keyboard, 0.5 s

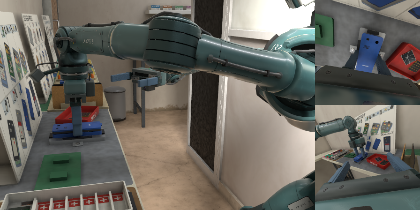R -91 184 958, -66 0 -75, -75 0 66, 110. L -194 256 736, 0 100 -1, -24 1 97, 50. Base. Camera 286, 0 26 96, 100 -1 0

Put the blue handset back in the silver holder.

L> r1 s1 x13
